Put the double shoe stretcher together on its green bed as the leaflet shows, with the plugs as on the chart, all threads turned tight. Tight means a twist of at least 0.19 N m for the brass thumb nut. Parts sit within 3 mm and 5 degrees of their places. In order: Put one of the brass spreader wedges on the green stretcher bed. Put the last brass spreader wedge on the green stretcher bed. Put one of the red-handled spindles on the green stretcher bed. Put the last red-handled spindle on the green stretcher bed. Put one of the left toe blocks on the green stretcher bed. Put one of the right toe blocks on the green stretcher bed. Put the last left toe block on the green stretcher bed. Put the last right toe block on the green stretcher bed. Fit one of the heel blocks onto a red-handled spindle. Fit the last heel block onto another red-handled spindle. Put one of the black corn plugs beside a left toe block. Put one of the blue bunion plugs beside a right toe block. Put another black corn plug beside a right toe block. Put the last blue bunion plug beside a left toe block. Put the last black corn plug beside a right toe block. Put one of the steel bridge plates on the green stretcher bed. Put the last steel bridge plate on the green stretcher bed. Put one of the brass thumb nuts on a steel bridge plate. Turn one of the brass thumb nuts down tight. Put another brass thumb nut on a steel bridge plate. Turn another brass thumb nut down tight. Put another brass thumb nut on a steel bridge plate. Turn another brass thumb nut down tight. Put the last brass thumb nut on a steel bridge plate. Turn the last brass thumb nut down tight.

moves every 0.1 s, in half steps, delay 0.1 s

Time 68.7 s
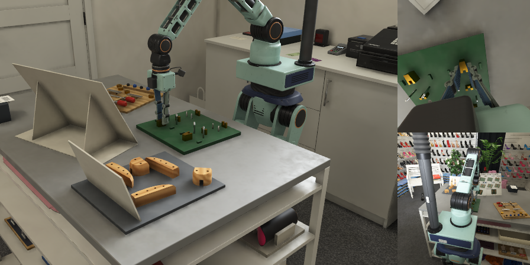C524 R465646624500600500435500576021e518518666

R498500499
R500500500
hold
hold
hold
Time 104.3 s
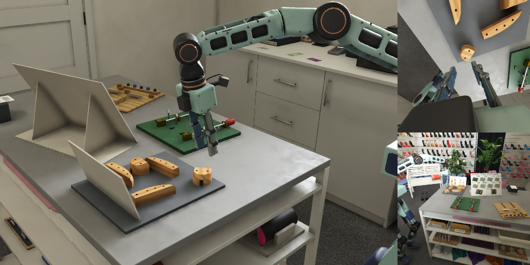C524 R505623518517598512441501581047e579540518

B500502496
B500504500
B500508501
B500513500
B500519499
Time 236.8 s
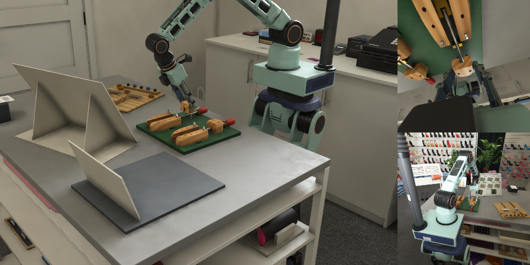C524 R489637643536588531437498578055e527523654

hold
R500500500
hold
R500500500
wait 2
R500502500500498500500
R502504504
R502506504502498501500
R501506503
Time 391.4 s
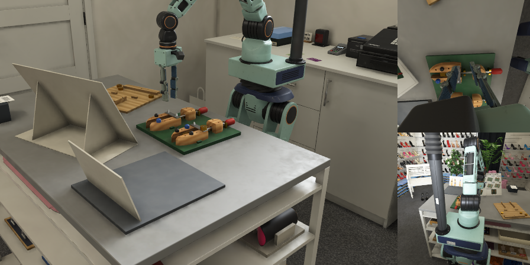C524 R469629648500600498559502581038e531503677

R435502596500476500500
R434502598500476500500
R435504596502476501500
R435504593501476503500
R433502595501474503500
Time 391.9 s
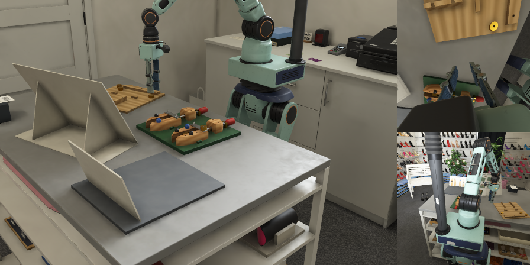C524 R453630673501600499540501592038e519504688

R433502600502474501500
R433504600502474501500
R434502598499476502500
R433502600499476502500
R434502598502476501500
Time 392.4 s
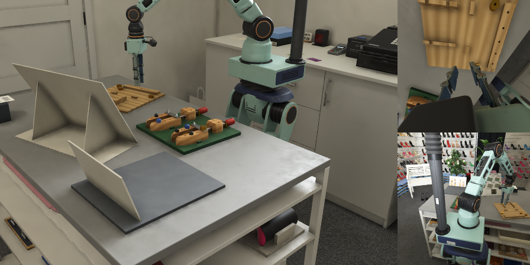C524 R432631703500600499515501599038e506510700

R434504598502474501500
R433504600501474503500
R435504596501476503500
R436502595502476501500
R442504586502478501500
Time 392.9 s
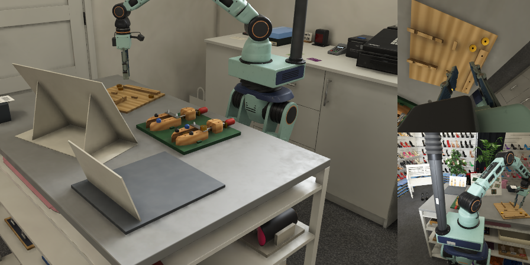C524 R415631730501600500491500600038e493521714

R447506578501478503500
R457512563499482502500
R469518547499490502500
R480522527501496503500
R490518512
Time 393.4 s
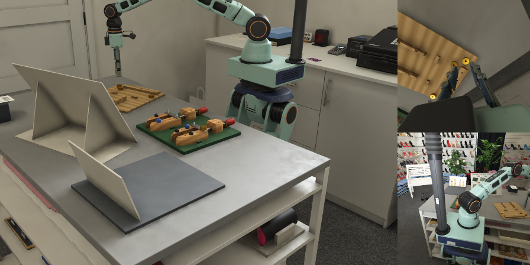C524 R404634746501600499476501597038e484536727

R496512502
hold
hold
hold
R500500500
hold
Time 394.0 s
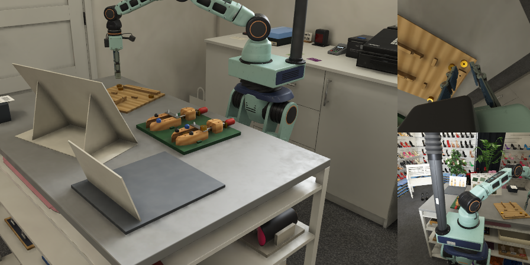C524 R402637748500600500475500597038e483538728

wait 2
R502510501
R503520502
R504530501
R503534499501498498500
R500536500
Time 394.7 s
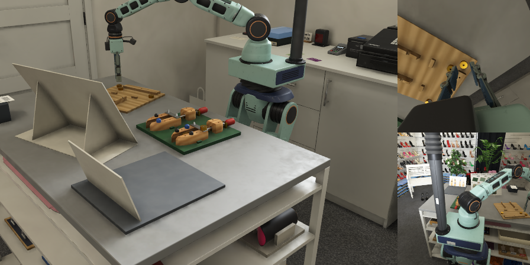C524 R403642748500600500475500597038e483539728

R499532502
R502524501
R500516500
R500508500
hold
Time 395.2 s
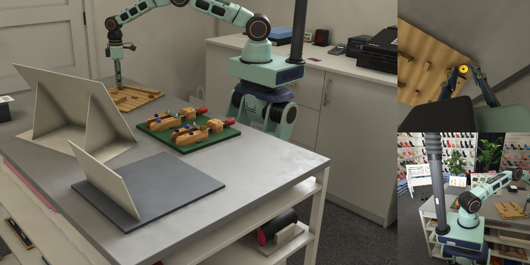C524 R403649748501600500474500597038e481544728

hold
R500500500500500500478
hold
hold
hold
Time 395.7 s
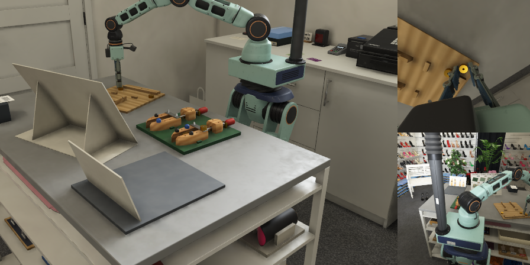C524 R403649748500600500474500597024e481544728

hold
hold
hold
R500500500500500500490
hold
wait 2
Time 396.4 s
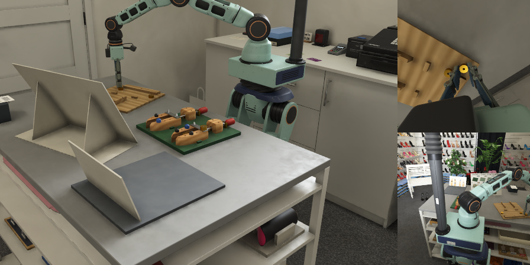C524 R403649748500600500474500597023e481544728

hold
R500488500
R501476498
R508460488500498500500
R517452473500492500500
R533460445500474500500
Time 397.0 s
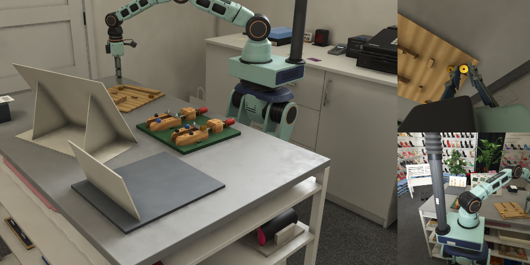C524 R404644747500600500474500597023e483540727

R547472423500454500500
R558482407500446500500
R563488400499446497500
R563492400499446497500
R563492400499444497500
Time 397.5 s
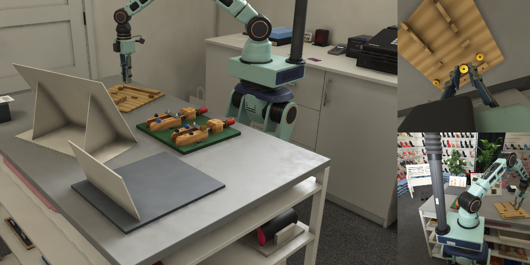C524 R418637724500600501435499576023e492522718

R564490398500446500500
R563490400500446500500
R563492400499446497500
R562492402499448497500
R563492400498446499500
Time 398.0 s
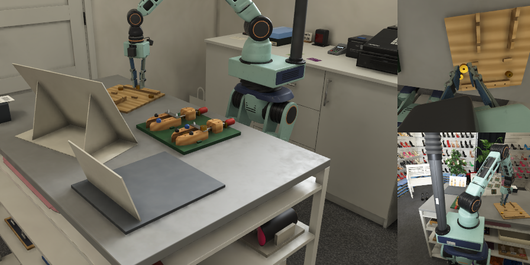C524 R435634696500600501406499534023e503511710

R564490401498446499500
R563492403500448500500
R564492398501446498500
R563490400499446497500
R563492400498446499500
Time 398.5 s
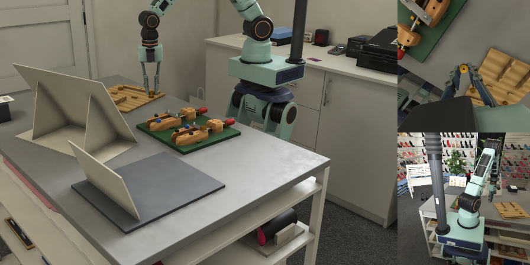C524 R453632668500600501402500483023e511505702

R562492402498446499500
R562492402498446499500
R560492403498448499500
R557492408500450500500
R548496422500452500500
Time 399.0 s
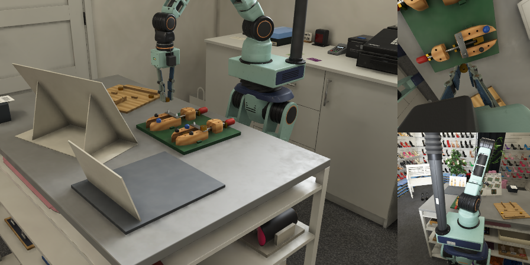C524 R470630641500600501422500437023e515505693

R541502433498456499500
R529510452498472499500
R520514465498488499500
R513516480
R504514493
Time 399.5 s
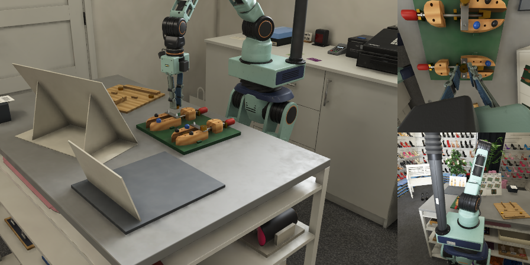C524 R478631627500600501443500418023e515507686

R500508500
R499504502
hold
hold
hold
hold
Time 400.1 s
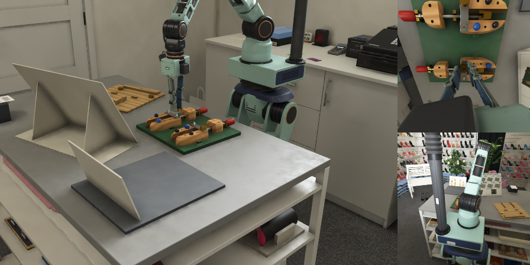C524 R479634626500600500442500418023e515508685

hold
R500502500502500501500
R500506500501500503500
R498510499
R498512499
R499512497
R501510498
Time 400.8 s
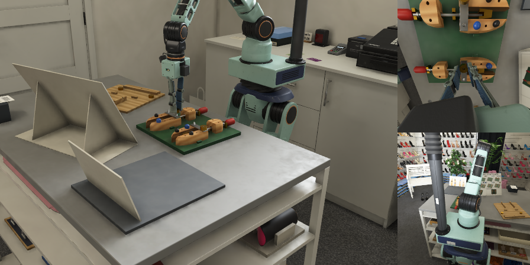C524 R479635626499600500442500418023e514509684

R500508500
R499510502
R500510500
R500508500
hold
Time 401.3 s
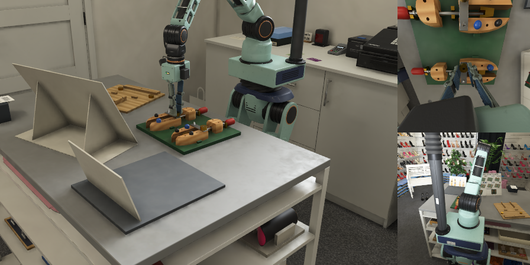C524 R479638626499600500442500418023e513510683

hold
R500504500500544500500
R501502498499588502500
R501502498499604502500
R501502498499610502500
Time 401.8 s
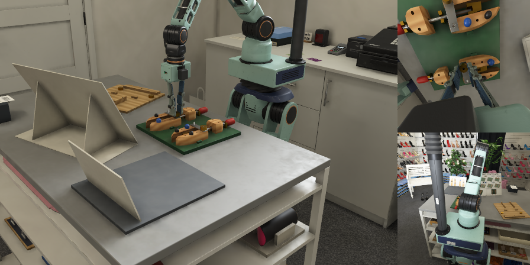C524 R479638626499600500426500433023e516510681

R501502498499608502500
R501502498499606502500
R501502498500608500500
R501502498500608500500
R501502498499606502500
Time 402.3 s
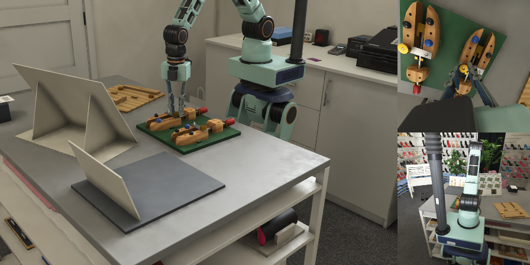C524 R479638626499600500407499537023e522509675

R501504498501606503500
R501504498502606501500
R501504498500604500500
R501504498500606500500
R500504500500608500500e530508469
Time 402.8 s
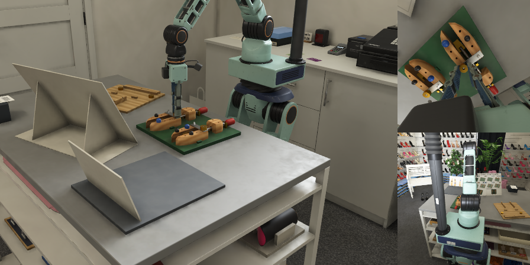C524 R479638626499600500471499596023e529509669

R500504500499606502500
R500504500502604501500
R500504500502606501500
R502504501500608500500
R502504501500606500500
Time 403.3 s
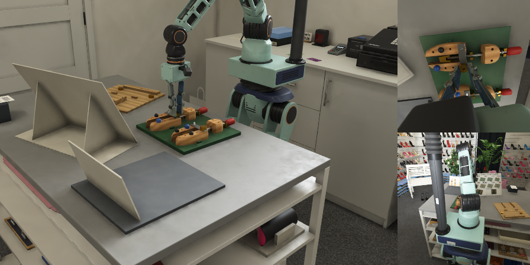C524 R479638626499600500573501568023e537511661

R502504501502606501500
R502504501502606501500
R502504501502608501500
R503504499502606501500
R503504499502604501500
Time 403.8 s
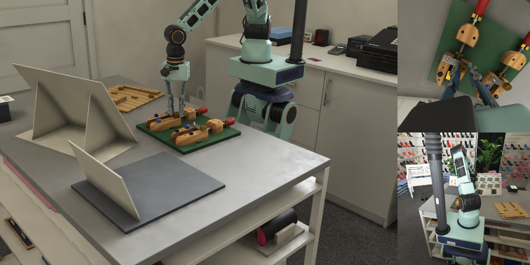C524 R478638626499600500597501474023e543515655

R503504499502606501500
R503504499500600500500
R503504499500562500500
hold
R503504499501504498500
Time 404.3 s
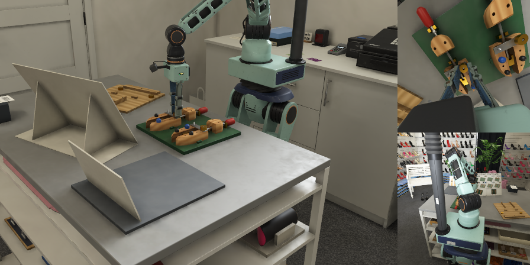C524 R478638626498600500544501410023e549520649

hold
hold
R500500500500500500500
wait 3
R500500500500500500510
hold
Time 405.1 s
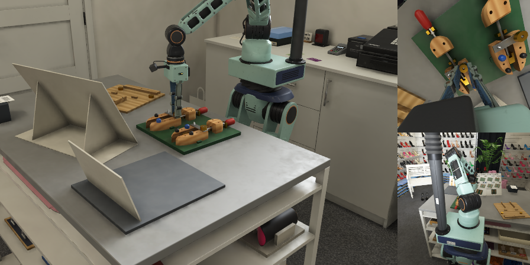C524 R478638626499600500541501409023e549520649

hold
hold
hold
R503502499500498500500
R504506498500494500500
R504506498500462500500
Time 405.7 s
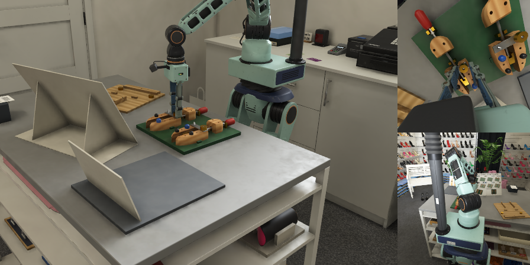C524 R478638626499600500542501409033e550520649

R501502498501420498500
R500498500501396498500
R499498502500388500500
R501500503500390500500
R500500500500392500500
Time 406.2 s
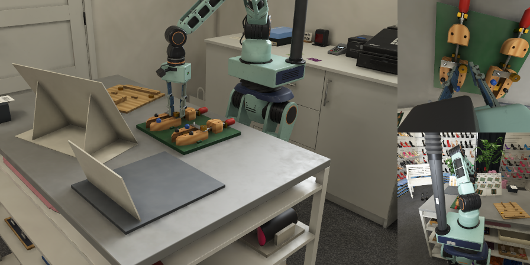C524 R479639626499600501595502469033e545516653

R500500500498390499500
R500498500498390499500
R500498500500390500500
R500500500500390500500
R500500500501390498500
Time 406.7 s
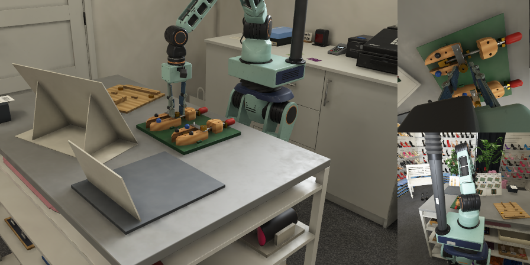C524 R479639626498600500575501566033e537512661

R498498499501390498500
R500500500500390500500
R500500500500390500500
R499498502501392498500
R498498499501392498500
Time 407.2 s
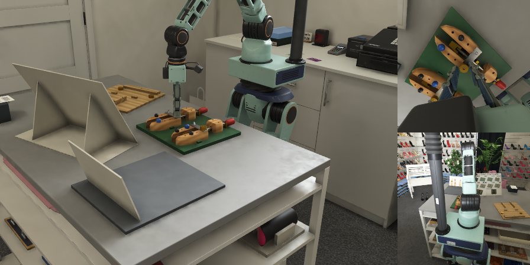C524 R479639626498600501481499598033e530509668

R500500500501390498500
R500500500501390498500
R500500500499392497500
R500500500499390497500
R499500502500390500500
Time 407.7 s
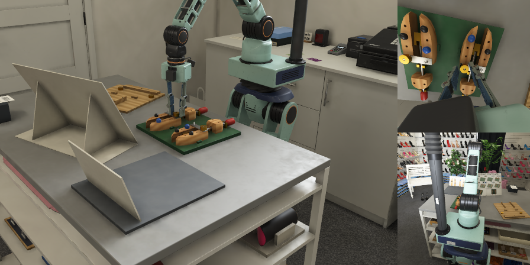C524 R479639626499600501406499533033e523509674

R499500502500392500500
R500500500501392498500
R500502500501392498500
R500500500500392500500
R500500500500392500500
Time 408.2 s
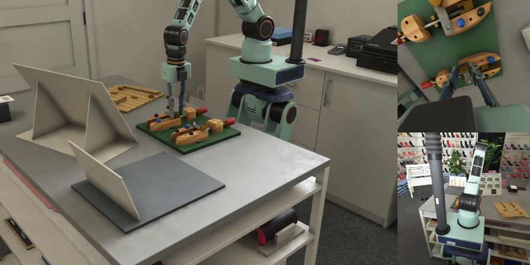C524 R479639626499600501423499436033e516510681

R500500500501390498500
R498500499501392498500
R499500502501392498500
R499500502500390500500
R500500500501390498500
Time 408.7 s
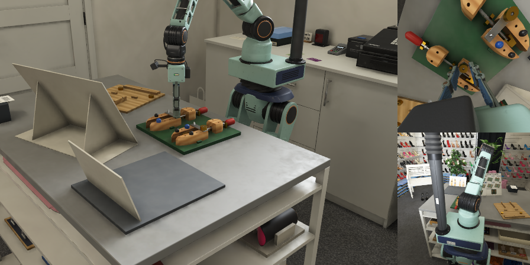C524 R479639626499600501517501401033e508513687

R500500500501392498500
R498500499501392498500
R500500500501392498500
R500500500500428500500
Re490508512
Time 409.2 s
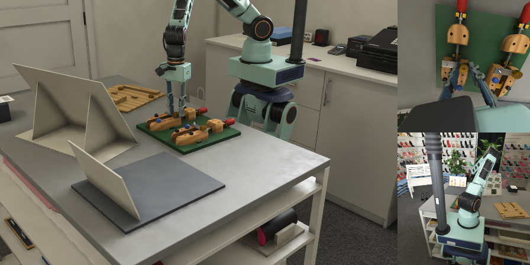C524 R479639626499600501589501454033e501517694

R500500500500496500500
R500500500500500500480
R500500500
hold
hold
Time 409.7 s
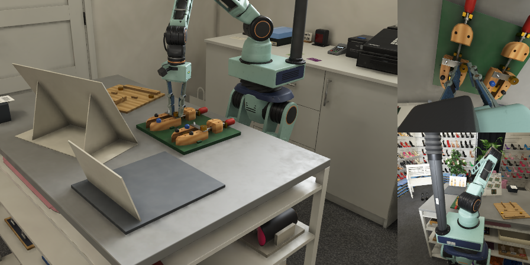C524 R479639626498600501594502466023e499518695

hold
hold
R498500499500504500500
R500500500500538500500
R500500500498582499500
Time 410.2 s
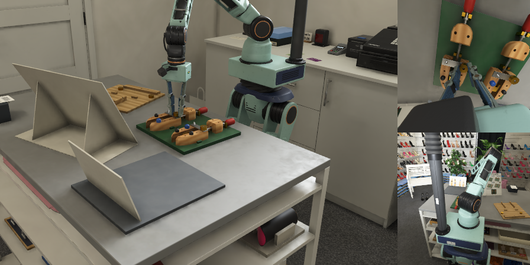C524 R479639626498600501592502461023e499518695

R500500500497602501500
R500500500499608502500
R500500500499610502500
R500500500499610502500
R501500498499608502500
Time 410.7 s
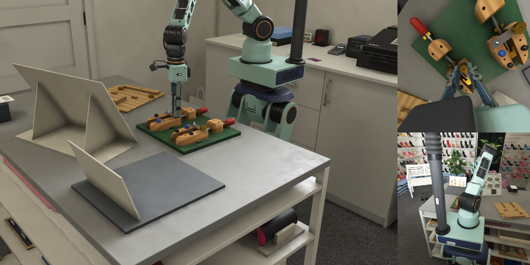C524 R479639626499600500519500402023e506514690

R501500498500608500500
R501500498500610500500
R501500498499610502500
R501502498499610502500
R502502497499610502500
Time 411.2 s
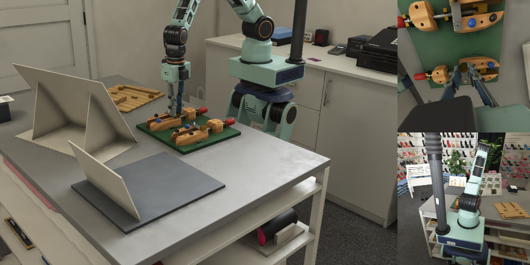C524 R479639626499600500425500434023e513511683

R502502497499608502500
R502502497499608502500
R502502497499610502500
R502502497501610503500
R502502497501610503500
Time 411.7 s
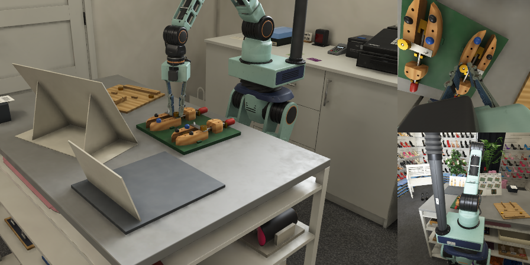C524 R479639626499600500405499531023e520509677

R502502497499608502500
R502502497499610502500
R502502497499608502500
R502502497500608500500
R502502497500610500500
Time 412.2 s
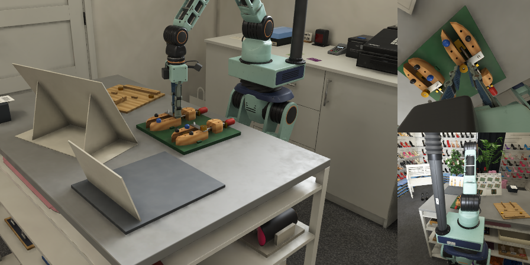C524 R479639626499600500478499598023e527509670

R501502498499610502500
R501502498499608502500
R501502498500608500500
R502502497500612500500
R504502498502610501500
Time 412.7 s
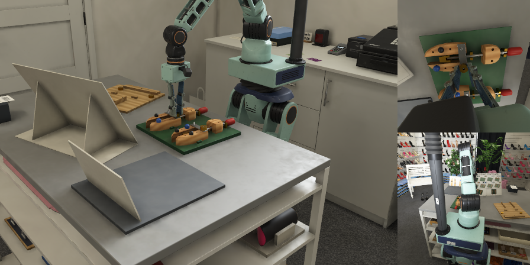C524 R479639626499600500573500568023e534511664

R503502499502608501500
R503502499500608500500
R503502499500608500500
R504502498502612501500
R504502498502610501500
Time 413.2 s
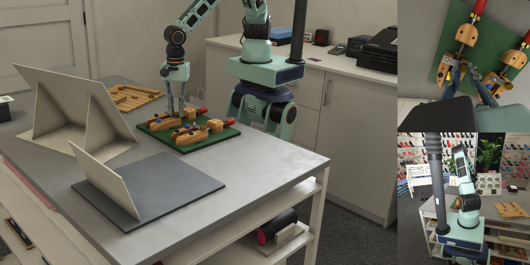C524 R478639626499600500596501471023e541514657

R504504498502608501500
R504504498502606501500e535526465
R504504498500572500500e531524470
R504502498500530500500
hold
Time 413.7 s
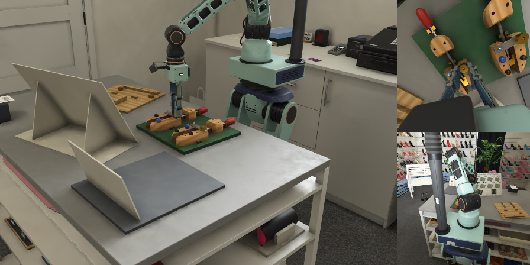C524 R478638626499600500542501409023e549520649

hold
R500500500500500500500
hold
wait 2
R501500498500498500510
hold
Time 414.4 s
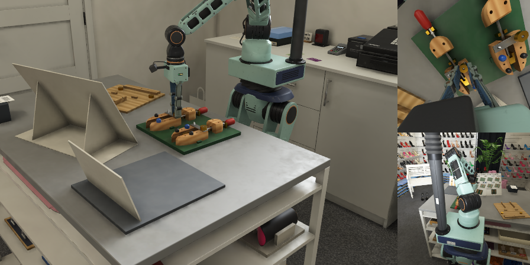C524 R478638626499600500541501409023e549520649

R500500500500500500500
hold
hold
R502502501500470500500
R503504499500424500500
R503504499500398500500
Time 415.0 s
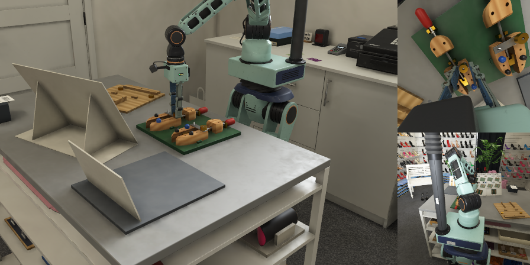C524 R479639626499600500550501413033e549520649

R501500498500392500500
R502500501500392500500
R500498500500390500500
R500500500500390500500
R498500499500392500500
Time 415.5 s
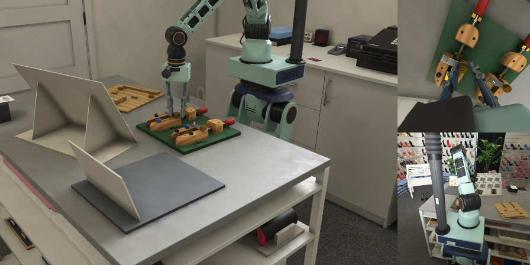C524 R479639626498600500600502496033e542514656

R500500500501392498500
R499498502501392498500
R499498502500392500500
R500500500500390500500
R500500500501390498500
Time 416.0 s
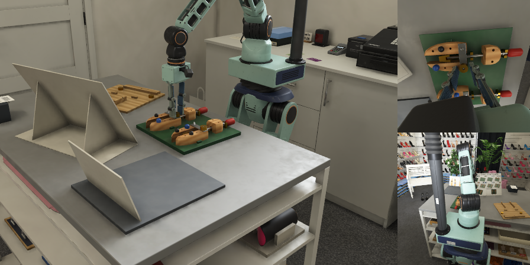C524 R479639626498600501555500584033e535511663

R500500500501392498500
R500498500499390497500
R500498500499390497500
R498500499500390500500
R500502500500392500500
